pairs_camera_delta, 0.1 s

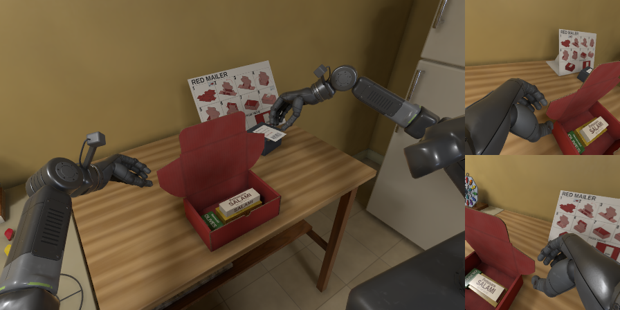R 143 -97 870, -45 87 20, -65 -48 59, 29, tips 15 25 124, 21 69 125, 4 69 125, -13 70 122, -28 72 109. L -218 56 711, 71 37 60, 39 51 -77, 30, tips 15 -25 124, 21 -69 125, 4 -69 125, -13 -70 122, -28 -72 109. Base. Camera 1496, -2 -82 -57

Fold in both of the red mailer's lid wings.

R: position x=-15 y=-13 z=+7 rotation rx=-6.0 ry=+2.9 rz=+5.7 grip=+1 thumb thumb_x=+0 thumb_y=-1 thumb_z=+0 index index_x=+0 index_y=+0 index_z=+0 middle middle_x=+0 middle_y=+1 middle_z=+0 ring ring_x=+0 ring_y=+0 ring_z=+0 little little_x=+0 little_y=+0 little_z=+0 | L: position x=-14 y=-16 z=+6 rotation rx=+3.4 ry=+3.5 rz=-8.1 grip=+1 thumb thumb_x=+0 thumb_y=+0 thumb_z=+0 index index_x=+0 index_y=+0 index_z=+0 middle middle_x=+0 middle_y=+0 middle_z=+0 ring ring_x=+0 ring_y=-1 ring_z=+0 little little_x=+0 little_y=+0 little_z=+0 | base forward=+0 left=+0 turn_left=+0.0
